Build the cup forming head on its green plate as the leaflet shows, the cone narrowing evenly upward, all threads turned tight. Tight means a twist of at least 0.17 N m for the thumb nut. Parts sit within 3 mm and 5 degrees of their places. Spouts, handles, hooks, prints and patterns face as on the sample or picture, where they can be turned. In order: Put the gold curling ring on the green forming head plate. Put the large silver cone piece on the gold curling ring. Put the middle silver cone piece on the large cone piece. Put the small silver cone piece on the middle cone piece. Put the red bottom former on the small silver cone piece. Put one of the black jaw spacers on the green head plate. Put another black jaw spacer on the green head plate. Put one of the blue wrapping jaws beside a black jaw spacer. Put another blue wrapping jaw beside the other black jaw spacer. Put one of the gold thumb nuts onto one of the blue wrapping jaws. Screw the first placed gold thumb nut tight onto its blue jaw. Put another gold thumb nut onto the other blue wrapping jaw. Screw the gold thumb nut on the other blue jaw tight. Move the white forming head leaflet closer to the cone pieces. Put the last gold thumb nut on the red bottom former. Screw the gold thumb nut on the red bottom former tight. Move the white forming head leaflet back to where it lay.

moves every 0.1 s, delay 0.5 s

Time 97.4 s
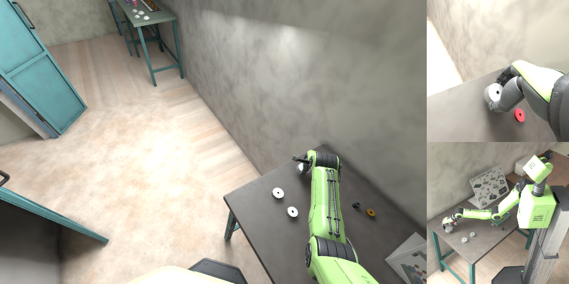C552 R599677354500600500551500586043t515517624i524575625m506575625r490542556e566628262

R492484480
R494491485499501500500
R496496493
R498498498
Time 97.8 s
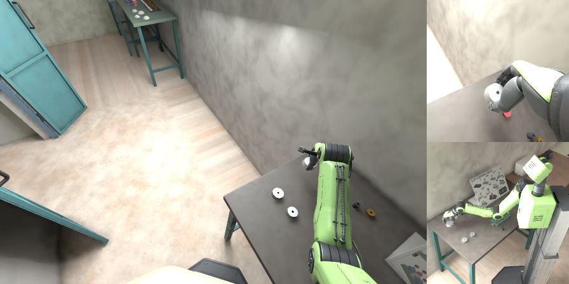C552 R597659348500600501554499584043t515517624i524575625m506575625r490542556e567630256

hold
hold
B499500499
B493500493
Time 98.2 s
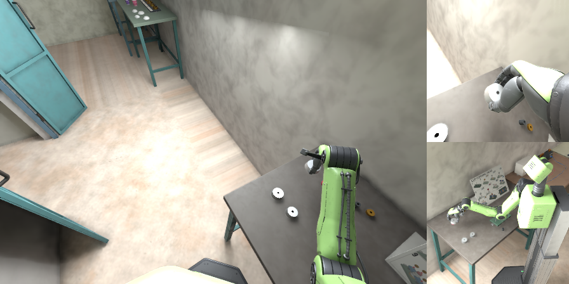C552 R594653340501600500556500583043t515517624i524575625m506575625r490542556e567631252

B481500482
B467501472
R500497494 B455501467
R499497495501501500500 B446501459
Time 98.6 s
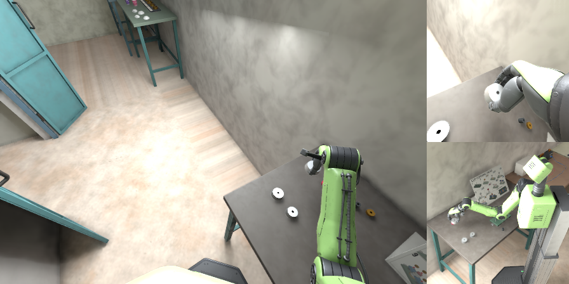C552 R594653340500600500556500583043t515517624i524575625m506575625r490542556e567631252

B439501450
B435502443
B434502439
R500499498 B437502441
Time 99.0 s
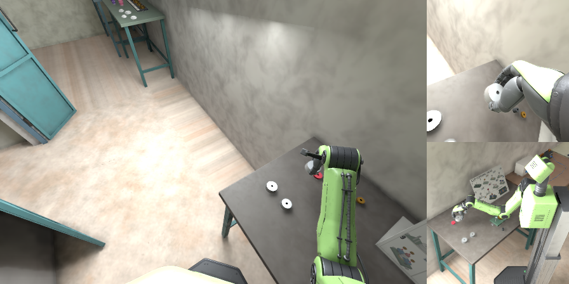C552 R594653340500600499556500583043t516517624i524575625m506575625r490542556e567631247

B443501446
B451501453
B462500462
R500501503 B474499474
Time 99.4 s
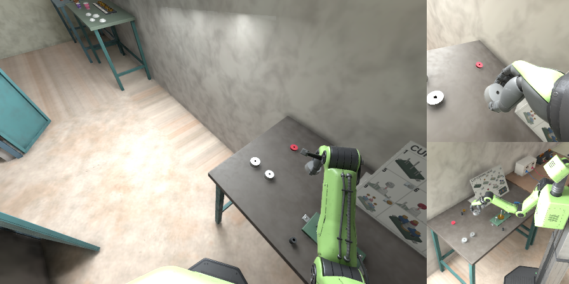C552 R594653340500600500556500583043t516517624i524575625m506575625r490542556e567631247

B488499487
R499501504
hold
hold
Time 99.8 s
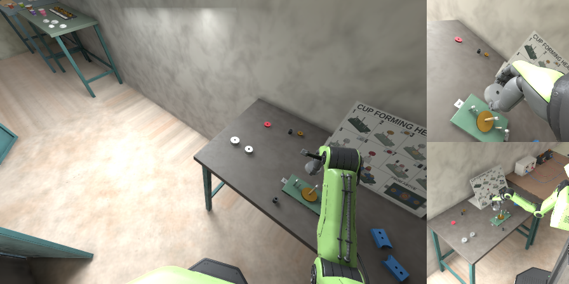C551 R594653340500600500556500583043t516517624i524575625m506575625r490542556e568631250

hold
hold
hold
R500500501
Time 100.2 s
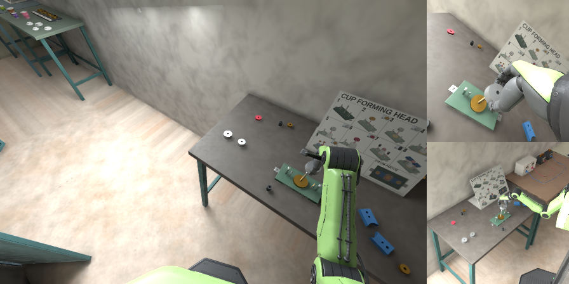C551 R594653340500600500556500583043t516517624i524575625m506575625r490542556e567631252

hold
hold
hold
R498499501500499500500 B500500500
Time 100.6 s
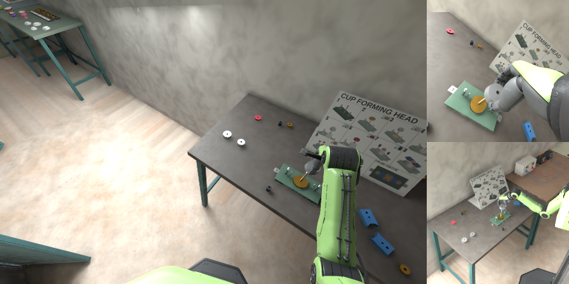C551 R594653340500600500556500583043t516517624i524575625m506575625r490542556e567631253

R497499503500498500500
R497499503
hold
hold
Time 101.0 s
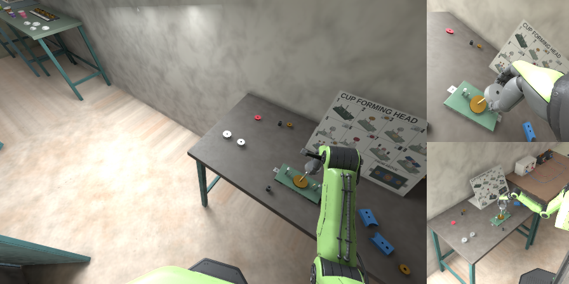C552 R594653340500600500556500583043t516517624i524575625m506575625r490542556e567631252

hold
hold
R500507500
R500513500
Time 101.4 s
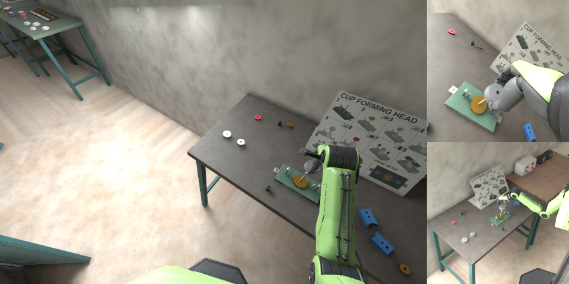C552 R593653341500600500555500584043t516517624i524575625m506575625r490542556e567631253

R500515499500499500500
R500512500
R500511500
R500510500
R500511500500499500500
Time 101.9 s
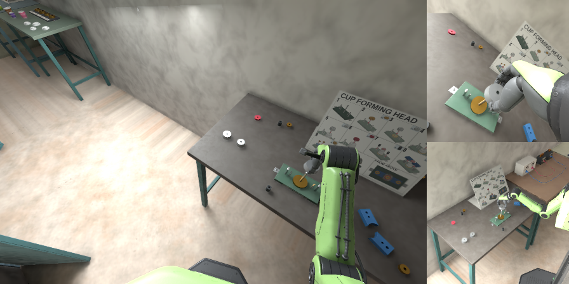C552 R593655341500600500555500584043t516517624i524575625m506575625r490542556e566632252

R499515500
R499523500500498500500
R500530500
R500533500500498500500
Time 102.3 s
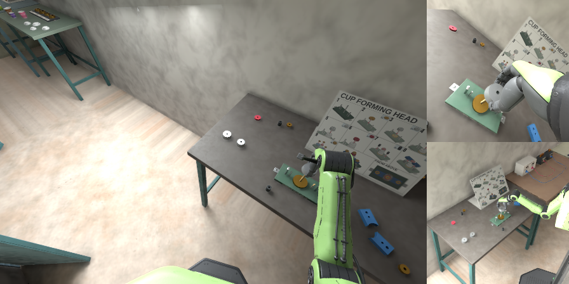C552 R593660341500600500554500584043t516517624i524575625m506575625r490542556e566632251

R500531500500498500500
R499524499
R500516499
R500507500
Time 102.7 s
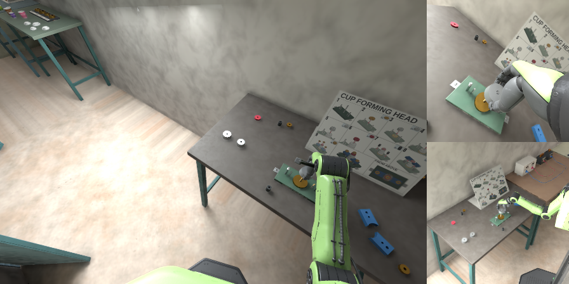C552 R593668341500600500552500585043t516517624i524575625m506575625r490542556e564633249

hold
hold
R500500500
Rt501516497i498492499m501492498r500501500
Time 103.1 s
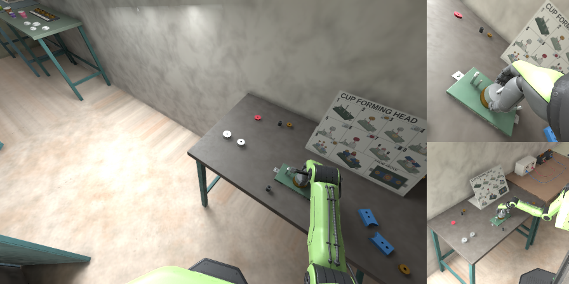C552 R593679341500600500551500586043t516517624i524575625m506575625r490542556e563634248

Rt500505500i499497500m500497500
Rt500499500i500501500m500501500r500499500
Rt500498500i501502500m499502500r500499500
Rt500497500i501503500m500503500
Rt500496500i500504500m500504500
Rt500494500i500506500m500507500r500499504
Rt500496500m500506500r500499506
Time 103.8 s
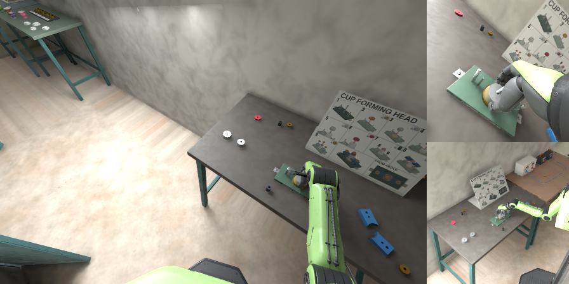C552 R593680341500600500551500586047t515515624i524577625m506577625r490542556e563634248

Ri500503500r500500507
Rr500499506
hold
hold
R500495500r500500501
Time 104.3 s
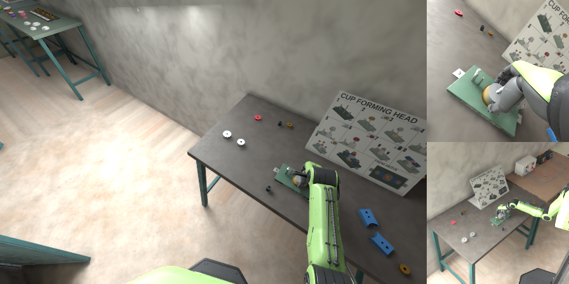C552 R593681341500600500551500586059t515509625i524583625m506583625r490541559e563634248

R500488500
R500480500500501500500
R500474500
R500471500500502500500
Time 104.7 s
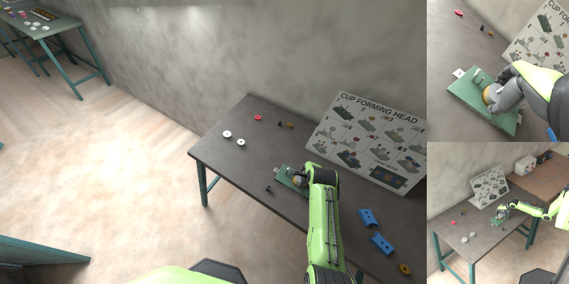C552 R593681341500600500551500586060t515509625i524584625m506584625r490540565e563634248

R499472500
R499478500
R500485500500501500500
R500492500
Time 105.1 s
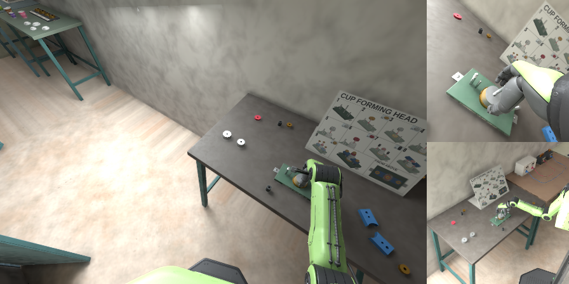C552 R593673341500600500552500586060t515509625i524584625m506584625r490540566e564633249

hold
hold
hold
B502500504
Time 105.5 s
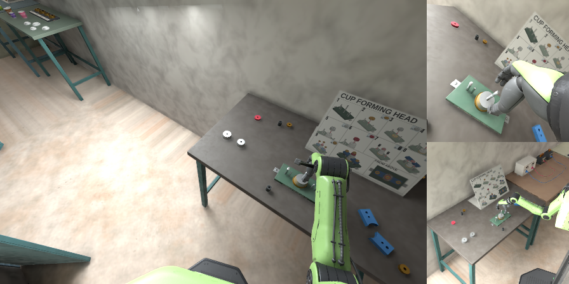C552 R593664341500600500553500585060t515509625i524584625m506584625r490540566e565633250

B508500514
R500500501 B516500529
R500501503 B525501545
B532502559
R499501503499499500500 B537502569
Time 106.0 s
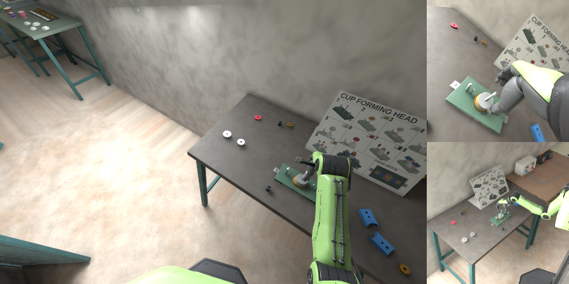C551 R593663341500600500553500585060t515509625i524584625m506584625r490540566e565633250

B540503573
B542503575
B541503574
B539503569
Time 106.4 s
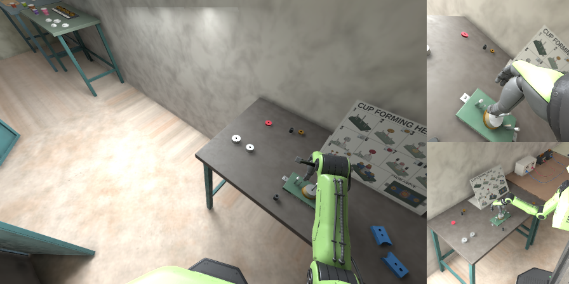C551 R593663342500600501553499585060t515509625i524584625m506584625r490540566e565633251

B534502561
B527502548
B519501534
B511501519
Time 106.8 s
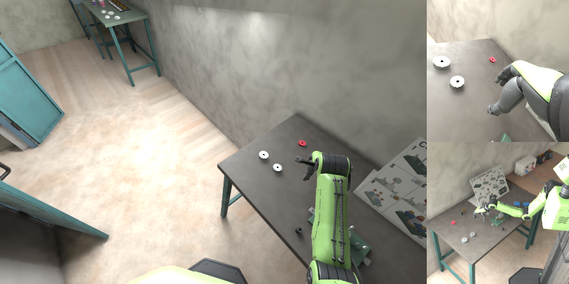C552 R593663341500600500553500585060t515509625i524584625m506584625r490540566e565633250

R500499497
R501499498501501500500
hold
R500499500500500500500
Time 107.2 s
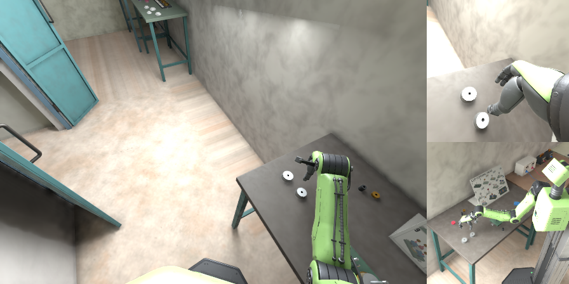C552 R593663341500600499553500585060t515509625i524584625m506584625r490540566e565632250

hold
hold
hold
hold
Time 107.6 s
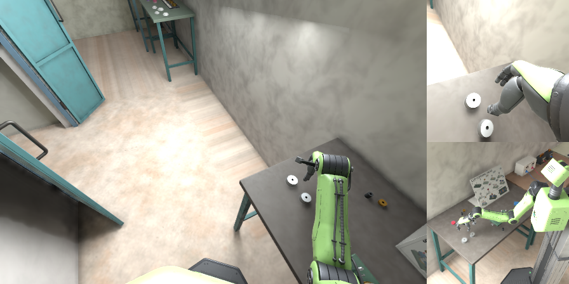C551 R593663341500600500553500585060t515509625i524584625m506584625r490540566e565633251

R496507501500498500500t500503500i500498500m500498500
R492515502500497500500t500508500i499496500m500496500r500500499
R488524501500495500500t500503500i500498500m500498500r500501500
R485527501500494500500t500499500i500501500m500501500r500500501
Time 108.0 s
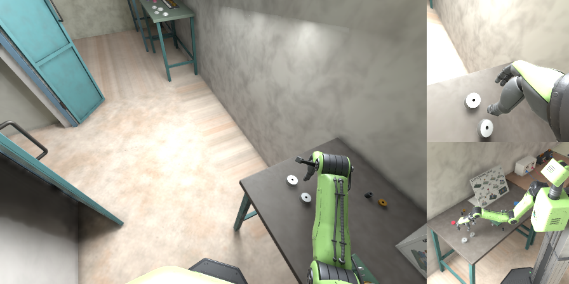C552 R593663341500600500553500585060t515509625i524584625m506584625r490540566e565633250

R486525501500494500500r500500501
R489518501500496500500i500502500
R494510500
R497504500500499500500
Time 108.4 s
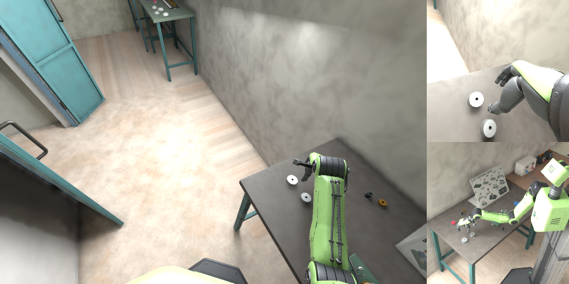C552 R590668342500600500550500587053t515514625i524581625m506582625r490540565e563633249

R499500500
hold
hold
hold
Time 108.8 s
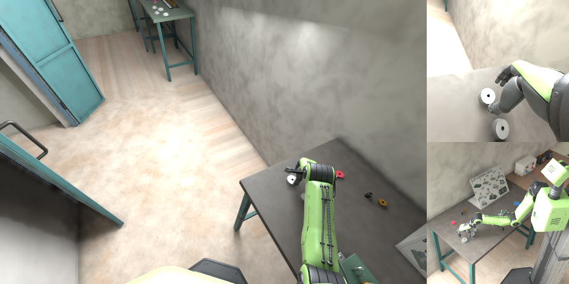C552 R586676342500600500544500590057t515511625i524583625m506583625r490540566e559635248

R500505501
R499510503500499500500
R499517504
R499520503500499500500
R499519502500499500500
R499513501
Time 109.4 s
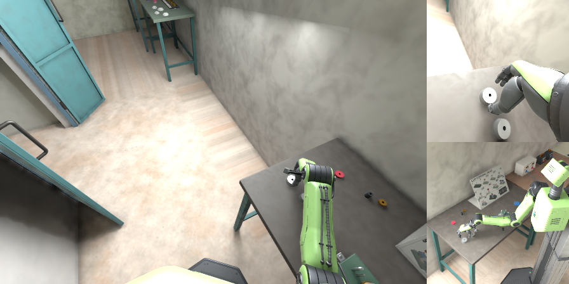C552 R586677342500600500544500590057t515511625i524583625m506583625r490540566e559635248

R499507500
hold
hold
hold
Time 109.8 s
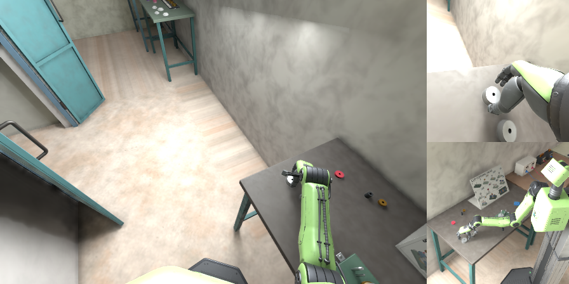C552 R585684343500600500542501591057t515511625i524583625m506583625r490540566e558634249

Rt500505500i500495500m500495500
hold
Rt500505500i500495500m500495500
Rt500504500i500495500m500495500
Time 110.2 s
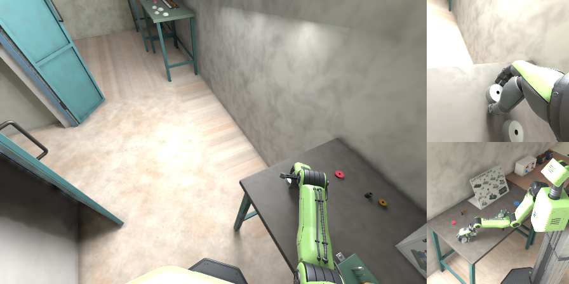C552 R585686343500600500542500591057t515511625i524583625m506583625r490540566e558635250

Rt500504500i500495500m500495500
Rt500504500i500495500m500495500
Rt500504500i500495500m500495500
Rt500503499i500498499m500498499
Rt500511498i499496499m500496498r500500498
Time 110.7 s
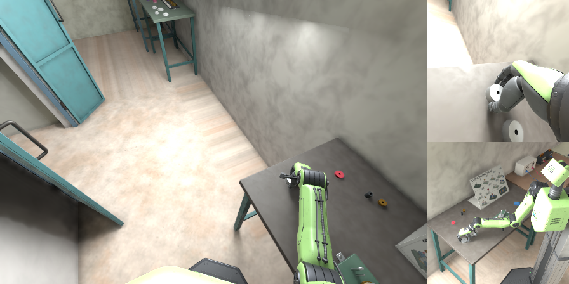C552 R585686343500600500542500591046t515516625i524577626m506577625r490540566e558635250

Rt501519496i499493498m500493497r500500497
Rt501521495i499491498m500491497r500500497
Ri499489498m500490497r500500497
Rm500489497r500500497
Rt502519496r500500497
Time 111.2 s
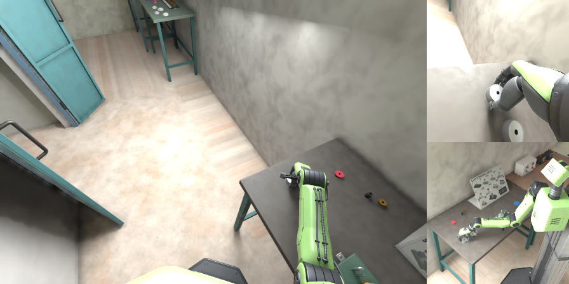C552 R585686343500600500542500591041t515517625i524573625m506574625r490540566e558635250

Rr500500497
R500496500
R500490500r500501497
R500481500
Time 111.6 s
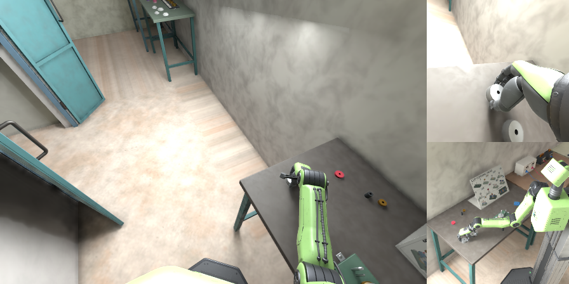C552 R585687343500600500542500591038t515520624i524573625m506574625r490540562e558635250

R500472500500501500500
R501465500501502500500r500501499
R501461499500502500500
R503460494500503500500
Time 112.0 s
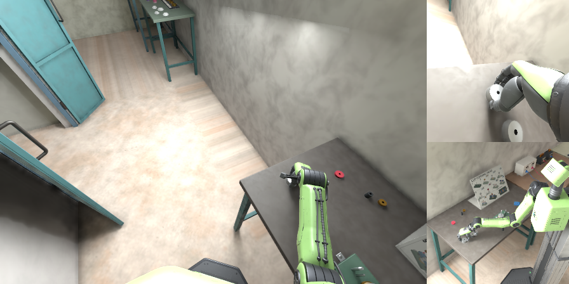C552 R585685343500600500542500591038t515519624i524572625m506573625r490541558e558635249

R505460487500505500500r500501499
R506465481500506500500
R505471478500507500500
R505479479499506500500
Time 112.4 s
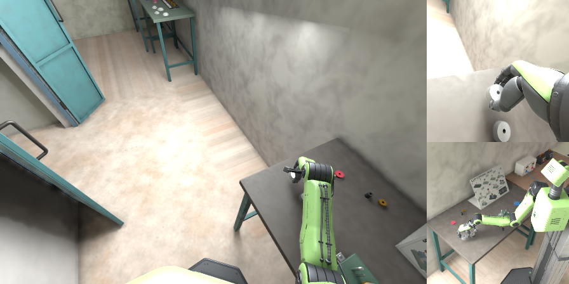C552 R586672343500600500544500590038t515519624i524572625m506573625r490542556e559634250

R503486483499505500500
R502491490
R501496496500501500500
R500500499
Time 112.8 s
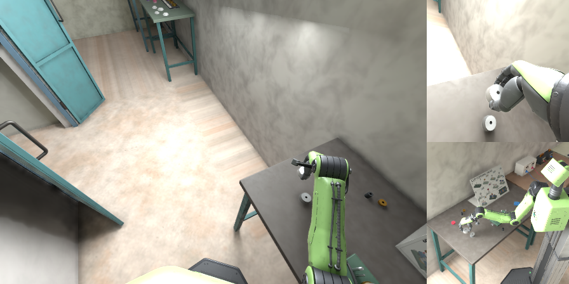C552 R588657336500600501551499586038t515519624i524572625m506573625r490543556e563634247

hold
hold
B499500496
B495500487
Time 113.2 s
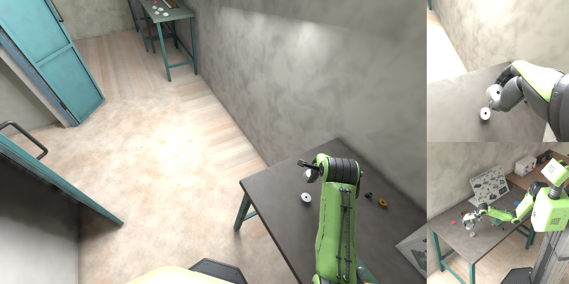C552 R589653331500600500555500584038t515519624i524572625m506573625r490543555e565634244

B490500472
R500499497 B485500460
B482501450
R500499498 B478501441
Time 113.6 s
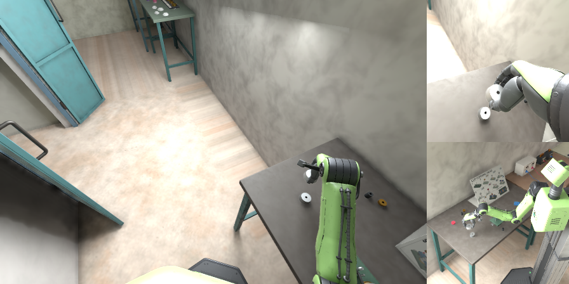C552 R589653331500600500555500584038t515519624i524572625m506573625r490543555e565634244

R500499500 B476501434
B475501432
R500499499 B475501430
R500499499500501500500 B476501431
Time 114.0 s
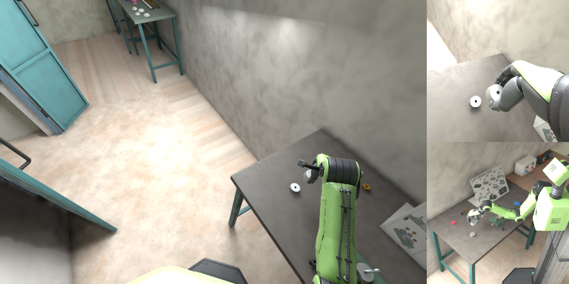C552 R589653331500600500555500583038t515519624i524572625m506573625r490543555e565634243

B478501436
B481501444
B485500455
B490500468
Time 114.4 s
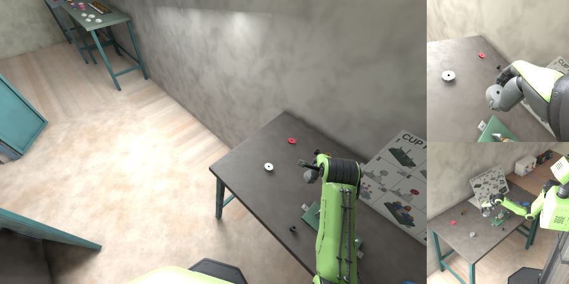C552 R589653331500600500555500583038t515519624i524572625m506573625r490543555e565634244

R500500502 B495500481
hold
R499500502500499500500
hold
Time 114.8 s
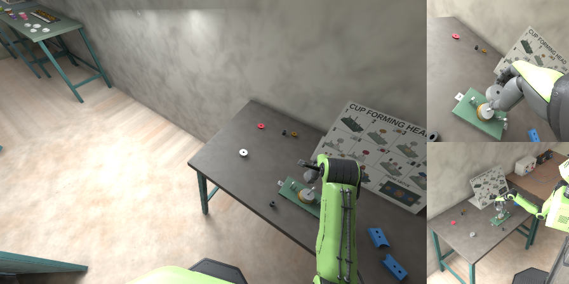C551 R589653331500600500556500583038t515519624i524572625m506573625r490543555e565634244

R499500500
R500500499500500500500
hold
hold
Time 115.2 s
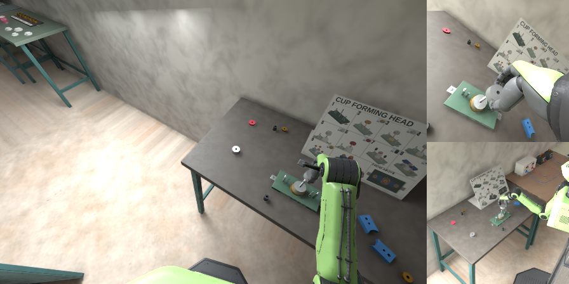C552 R589653331500600500555500583038t515519624i524572625m506573625r490543555e565634244

hold
R498500503500499500500
R497499505500498500500
R497499505
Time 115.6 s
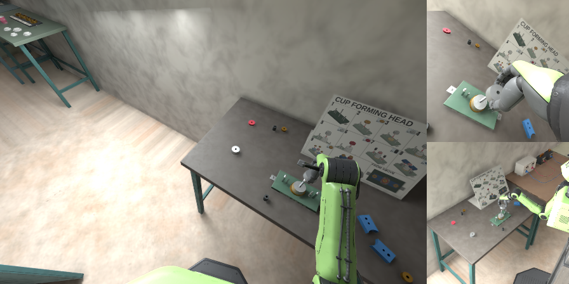C551 R589653331500600500555500583038t515519624i524572625m506573625r490543555e565634244

hold
hold
hold
hold
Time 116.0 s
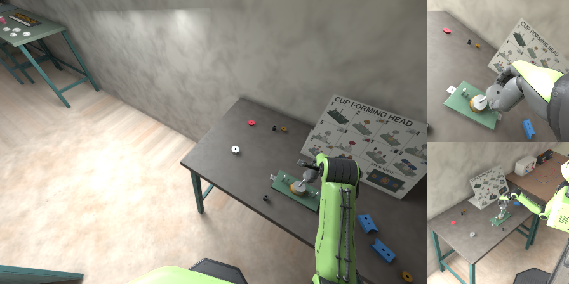C552 R588653332500600500554500584038t515519624i524572625m506573625r490543555e565634245

R500506500500499500500
R499512500
R499514500499499500500
R499512500499499500500
R499510500500499500500
R499509500
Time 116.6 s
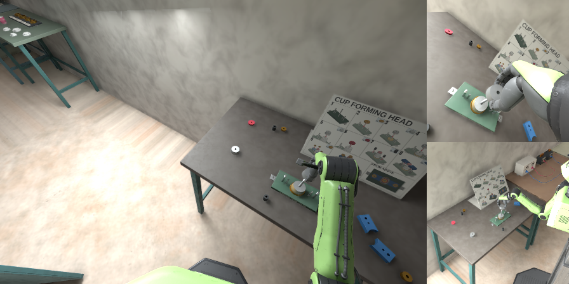C552 R588653333500600501553500584038t515519624i524572625m506573625r490543555e564634245

R500508500
R500510500500499500500
R500516500
R500523500500498500500
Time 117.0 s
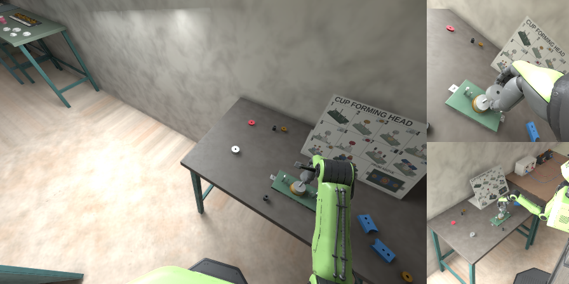C552 R588659333500600499552501585038t515519624i524572625m506573625r490543555e563635243

R500526500
R499525500500498500500t502520496m500491498
R499520500
R500514500
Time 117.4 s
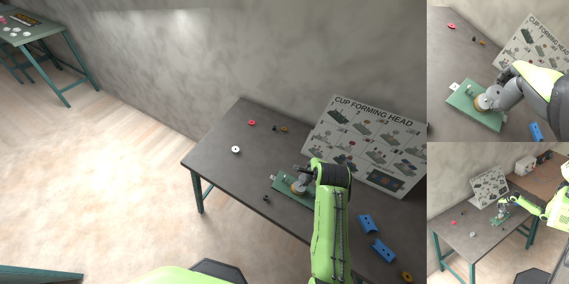C552 R588663333500600500551500586038t515519624i524572625m506573625r490543555e563635242

R500506500
hold
hold
hold
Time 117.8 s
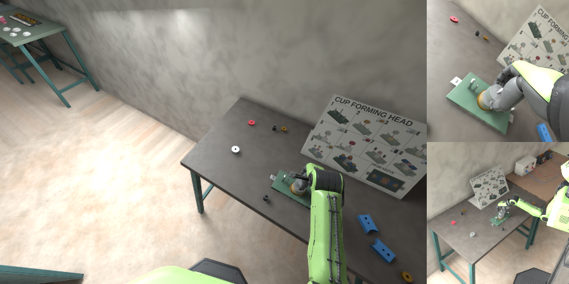C552 R587673333500600499549501587038t515519624i524572625m506573625r490543555e561636240

Rt501510498i499495499m500495499
Rt500501500i500499500m500499500
Rt500499500i500502500m500502500
Rt500498500i500503500m500503500
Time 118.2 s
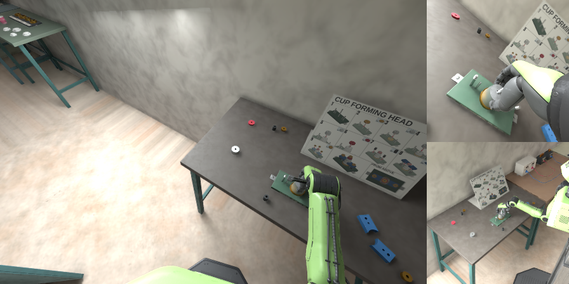C552 R588675333500600500549500587041t515518624i524573625m506574626r490543555e561636240

Rt500497500i500504500m500504500
Rt500493500i500507500m500507500r500499503
Rt500495500r500498506
Rr500498507
R500500500r500499506
Rr500499504
Rr500500503
Rr500500502
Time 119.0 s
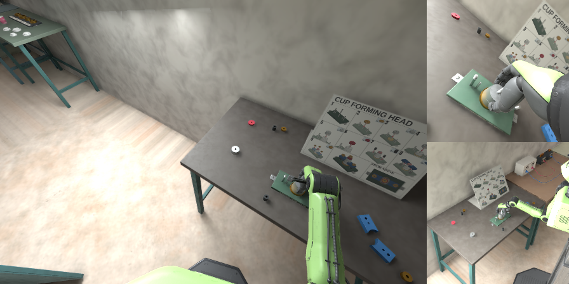C552 R588676333500600500549500587052t515513624i524579625m506580626r490542557e561636240

hold
hold
R500494500
R500488500
